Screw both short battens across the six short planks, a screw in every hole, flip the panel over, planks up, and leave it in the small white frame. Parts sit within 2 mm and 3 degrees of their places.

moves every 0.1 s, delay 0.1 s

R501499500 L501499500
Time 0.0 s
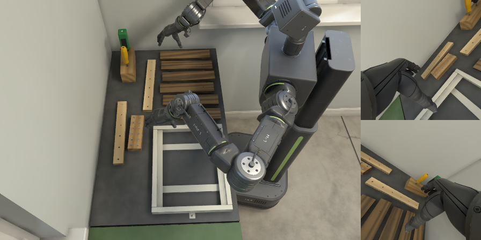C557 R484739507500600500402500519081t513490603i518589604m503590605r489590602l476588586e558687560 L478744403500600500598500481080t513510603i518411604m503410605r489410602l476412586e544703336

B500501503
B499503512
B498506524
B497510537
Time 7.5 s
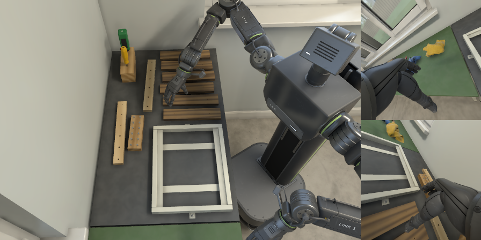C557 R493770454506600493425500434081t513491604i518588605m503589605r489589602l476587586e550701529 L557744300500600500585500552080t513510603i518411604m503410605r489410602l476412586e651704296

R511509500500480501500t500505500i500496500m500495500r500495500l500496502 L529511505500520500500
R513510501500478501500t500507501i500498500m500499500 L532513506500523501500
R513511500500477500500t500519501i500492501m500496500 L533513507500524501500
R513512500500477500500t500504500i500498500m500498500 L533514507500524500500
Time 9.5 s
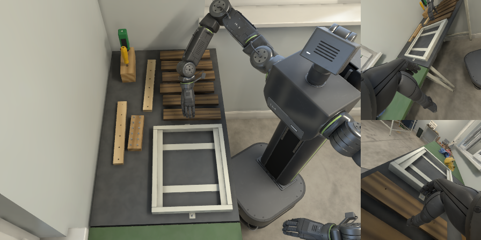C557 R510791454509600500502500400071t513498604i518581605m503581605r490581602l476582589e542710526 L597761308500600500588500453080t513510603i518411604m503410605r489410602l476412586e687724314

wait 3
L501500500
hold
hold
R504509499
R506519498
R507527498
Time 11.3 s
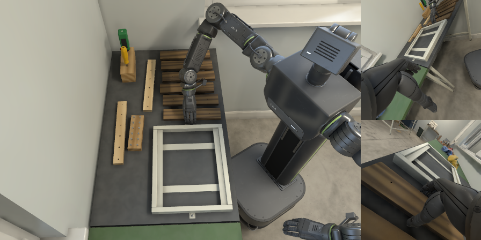C557 R512802453508600500502500400071t513498604i518581605m504581605r490581602l476582589e538714524 L597761308500600500588500453080t513510603i518411604m503410605r489410602l476412586e687724314

R501496500t500511500i500488500m500489501r500489500l501493503
Rt500508501i500496501m500496501r500493500
R500497501t501517500i500494501m500496500 L501499501
Rt502529497i500487500m500495499r500496500
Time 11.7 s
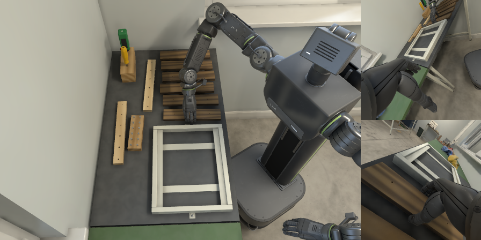C557 R512802453509600500502500400057t513506605i518574606m504575606r490574602l477575592e539714524 L597761308500600500588500453080t513510603i518411604m503410605r489410602l476412586e687724314

Rt501530495i499483499m500492499l500499500
Rt501530494i499480498m500490499r500494500l500498500
R501496500m500489498l500497500
R501486500
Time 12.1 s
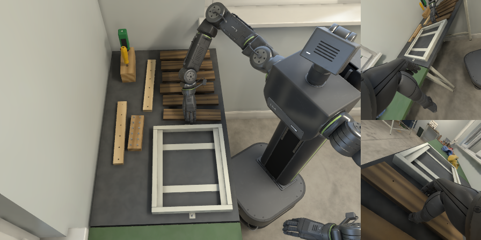C557 R511802453509600500502500400054t514508605i517574606m503574606r489574602l477573592e539714525 L597761308500600500588500453080t513510603i518411604m503410605r489410602l476412586e687724314

R501472499t500531494i500481498m500491499
R501456493
R501447483
R500453464
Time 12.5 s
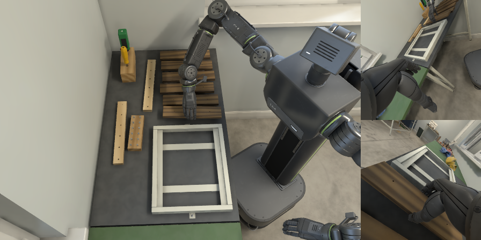C557 R511793452509600500502500400054t514507605i517573606m503573605r489573602l477572592e541711526 L597761308500600500588500453080t513510603i518411604m503410605r489410602l476412586e687724314

R500467447500499499500
R499483434
R499492427
R499497425499500499500t499531493m501491499
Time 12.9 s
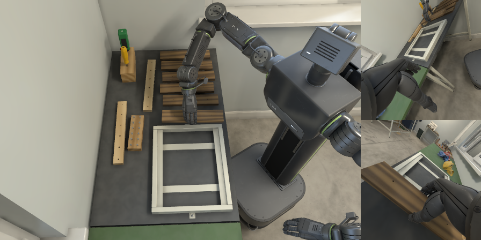C557 R511783437510600501503501400054t513507605i517573606m503573605r489573602l477572592e537714523 L597761308500600500588500453080t513510603i518411604m503410605r489410602l476412586e687724314

R499498424499500499500e454541450
R499499424499500499500
R499499424500500499500
R500499423500500499500
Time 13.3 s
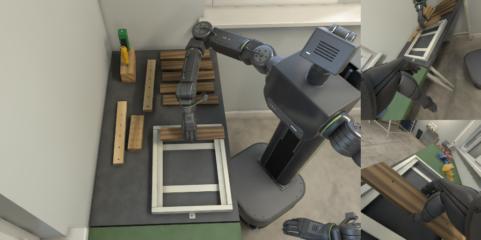C557 R511783413511599501503500400054t512507605i517573606m503573605r489573602l477572592e522727509 L597761308500600500588500453080t513510603i518411604m503410605r489410602l476412586e687724314

R500499423
R500499424499500499500t500529495i500484499m500492499l499499500
R500499424499500499500t500527495m500493499
R500500424t500526496i500485499
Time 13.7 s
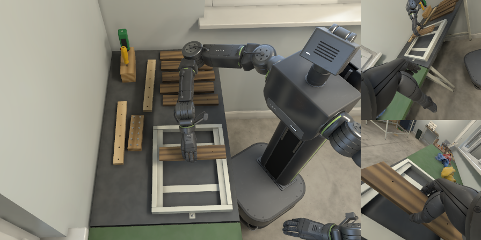C557 R510783389513599501503501400054t512507605i517573606m503573605r489573602l477571592e512736488 L597761308500600500588500453080t513510603i518411604m503410605r489410602l476412586e688724314

R500501424499500499500t500525496i500486499l500498500
R500505426m500494499r501496500
R500509430t500528495i500484498m500493499l500499500e499505429
R500513443t500531494i500483498m501492499r501495500e503505441
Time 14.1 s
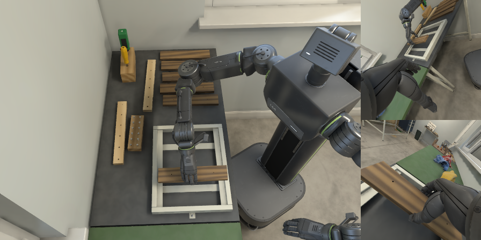C557 R510783365514599501503501400054t512506605i517573606m503573605r489573602l477571592e508741465 L597761308500600500588500453080t513510603i518411604m503410605r489410602l476412586e688724314

R500514457499500500500t501532494
R500511475t501531494
Rt500528495i500485499m500493499l501500500
Rt500525496i500486499r500496500
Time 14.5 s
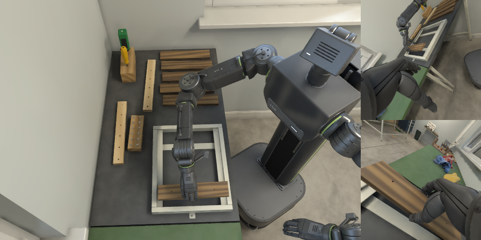C557 R510787351515599501503500400054t512506605i518573605m504573605r490573603l477571592e509743448 L597761307500600500588500453080t513510603i518411604m503410605r489410602l476412586e688724314

Rt500524497i500487499m500494499
R500500501t501528495i500485499m500493499
R500500501t501529495i500484499
R500501502t501531494m500492499r500495499l499499500
R500506504500499502500i499483498
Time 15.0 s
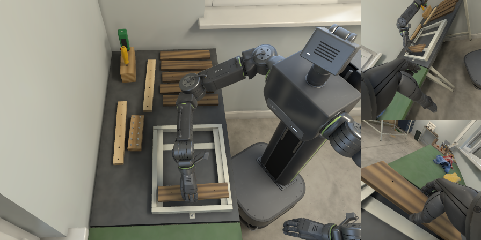C557 R510788351515599500503500400054t512506605i518573605m504573605r490573603l477571591e509743448 L597761308500600500588500453080t513510603i518411604m503410605r489410602l476412586e688724314

R499512506500499504500
R500515506
R499515504
R497511502t501529495i500484499r501495500l501500500
